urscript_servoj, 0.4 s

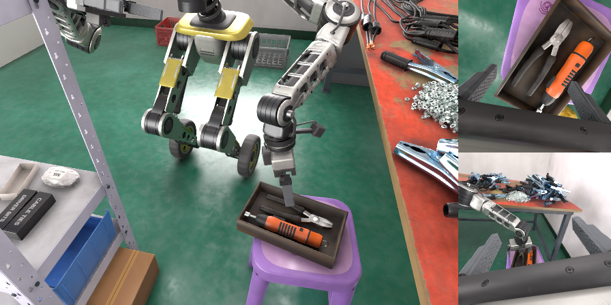R joints 47 6 -32 95 -92 58 -59, 465 117 907, 6 100 -7, 93 -3 36, 110. L joints 51 59 -73 79 61 -76 -49, 441 446 533, -2 24 -97, 95 29 5, 110. Torso joints 189. Camera 971 507 1077, -70 -29 -65, -37 93 -1
servoj([0.8188, 0.1121, -0.5656, 1.6605, -1.5988, 1.0186, -1.0326]) # right
rq_move(0) # right
servoj([0.8900, 1.0297, -1.2699, 1.3708, 1.0648, -1.3262, -0.8611]) # left
rq_move(0) # left
set_torso([0.189])

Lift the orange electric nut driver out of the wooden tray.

servoj([0.8215, 0.1116, -0.5649, 1.6604, -1.5982, 1.0196, -1.0305]) # right
servoj([1.0742, 0.9120, -1.4866, 1.2456, 0.9777, -1.3365, -1.0819]) # left
set_torso([0.188])
